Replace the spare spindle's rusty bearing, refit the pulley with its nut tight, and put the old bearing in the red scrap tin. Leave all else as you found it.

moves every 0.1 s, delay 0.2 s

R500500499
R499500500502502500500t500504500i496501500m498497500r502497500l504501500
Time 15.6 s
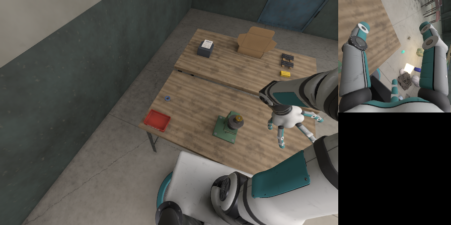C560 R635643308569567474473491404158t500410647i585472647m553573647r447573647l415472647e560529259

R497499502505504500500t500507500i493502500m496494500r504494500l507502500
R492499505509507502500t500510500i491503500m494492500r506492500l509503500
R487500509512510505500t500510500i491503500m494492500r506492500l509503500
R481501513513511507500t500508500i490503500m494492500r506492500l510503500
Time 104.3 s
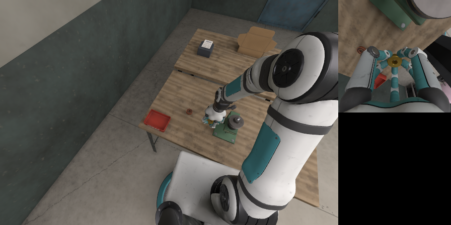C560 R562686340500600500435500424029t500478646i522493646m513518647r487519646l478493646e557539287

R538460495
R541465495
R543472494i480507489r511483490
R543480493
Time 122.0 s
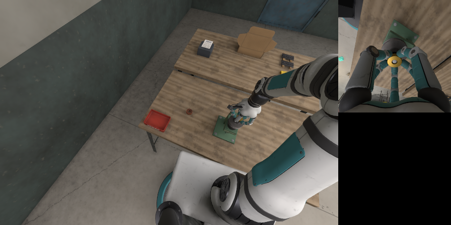C560 R595671336500600500582500557030t500477645i522492646m514519645r487518645l478493645e566534272

R501498498500553500500
R501498498500553500500
R501498498500554500500
R501498498500554500500
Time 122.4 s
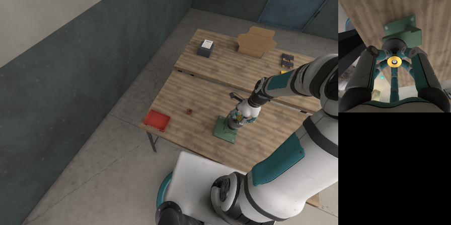C560 R595671336500600500598500481030t500477645i522493646m513519645r486518645l478492645e566534273

R501498498500554500500i486506492m492489493r508488493l514504493
R501498498500553500500t500505498i493503497m496494497r504494497l507502497
R501498499500553500500t500499500i500500501m501500500r501500500l501500500
R500498499500547500500i501500500r500501500l499500500
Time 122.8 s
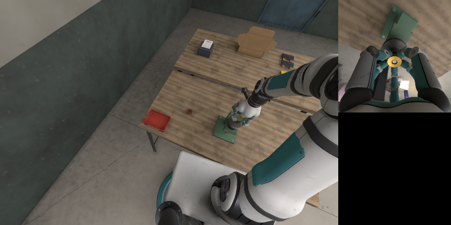C560 R595671336500600500555500416030t500477645i521493646m513519645r486518645l478492645e566534272

R500499499500535500500m500501500
Rt500499499i501500499m500501499r499500499
R501499498500495500500i501500499l499499499
R500499498500475500500t500494500i506499500m503504500r496503500l495498500
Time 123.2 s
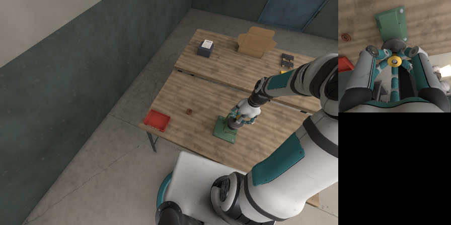C560 R595671336500600500491500400034t500475646i523491646m515520646r486521646l476492646e566534273

R500499498500458500500t500494501i506499500m503505501r495505500l493498500
R500500499500449500500i505499501m503504502r497505501
R501499499500447500500t500498501i503499501m502503501l497500501
R501499499500447500500
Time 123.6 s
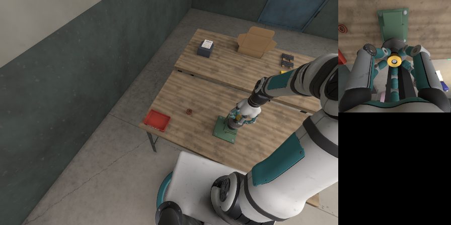C560 R595671336500600500532500405043t500470646i528491646m517524646r482524646l471490646e566534273

R500499499500447500500m501501500
R500500498500446500500
R500499498500446500500
R501499499500447500500
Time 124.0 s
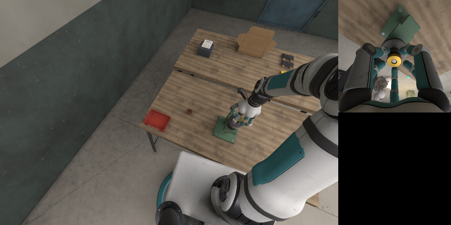C560 R595671336500600500590499456047t500469646i530490647m518526646r481526646l469490647e566534273

R501499499500447500500
R500499499500447501500
R500499498500446501500
R501499499500446500500
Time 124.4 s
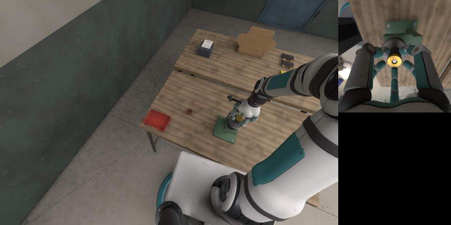C560 R595671336501600500597499524047t500469646i530490647m518526646r481526646l469490647e566534273

R501499499500447500500
R500500499500447500500
R500500499500447500500
R500499499500446500500
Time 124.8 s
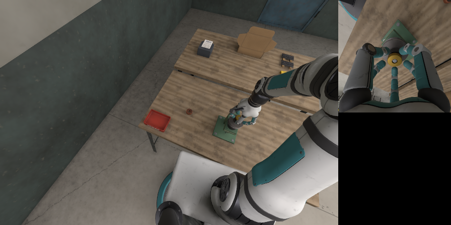C560 R595671336500600500543500590047t500469646i530490647m518526646r481526646l469490647e566534273

R500499499500446500500
R500499498500447500500
R500499498500447500500
R501499499500447501500
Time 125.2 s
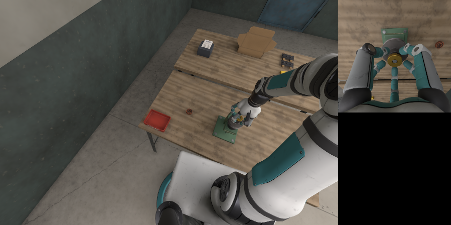C560 R595671336500600500474500597047t500469646i530490647m518526646r481526646l469490647e566534273

R501499499500447501500
R500499499500446500500
R500499499501446500500
R500499499501447500500
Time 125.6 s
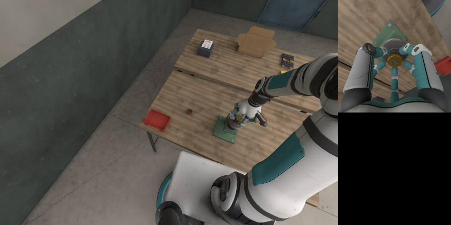C560 R595671336499600499413500550047t500469646i530490647m518526646r481526646l469490647e567534273

R501499498500447500500
R500500498500446500500
R500500499500450500500t500502500i498501500m499498500r501498500l503500500
R500499499500462500500t500506500i494502500m497495500r503495500l506501500
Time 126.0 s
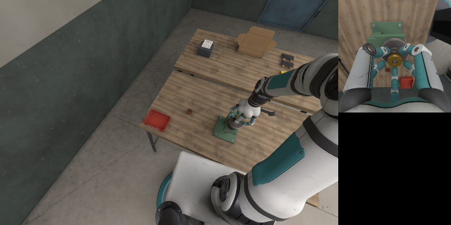C560 R595671336500600499407500463047t500469646i530490647m518526646r481526646l469490647e566534273

R501499499500475500500t500509500i491503500m495493500r505493500l509502500
R501499499501488500500t500510500i490503500m494491500r506491500l510503500
Rt500505500i495502500m497496500r503496500l505502500
R500499498t500501499i498501499m499499499r501498499l502501499
